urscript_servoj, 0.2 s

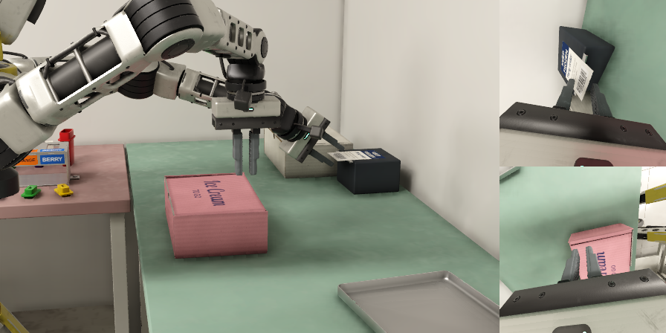R joints 129 29 -125 96 -57 75 -29, 454 -137 162, 0 0 -100, -99 15 0, 14. L joints 92 11 -119 40 59 -37 -29, 775 192 82, 81 17 -56, -57 6 -82, 31. Torso joints 340. Base. Camera 31 -1383 519, 31 91 -26, 95 -33 0
servoj([2.2441, 0.4975, -2.1758, 1.6669, -0.9961, 1.3153, -0.5070]) # right
rq_move(223) # right
servoj([1.6013, 0.1846, -2.0783, 0.6948, 1.0259, -0.6506, -0.4975]) # left
rq_move(183) # left
set_torso([0.340])
set_base([0.000, 0.000, 0.0000])

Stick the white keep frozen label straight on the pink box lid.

servoj([2.2439, 0.4971, -2.1754, 1.6667, -0.9951, 1.3157, -0.5069]) # right
servoj([1.5934, 0.1500, -2.0458, 0.6048, 1.0871, -0.6443, -0.5985]) # left
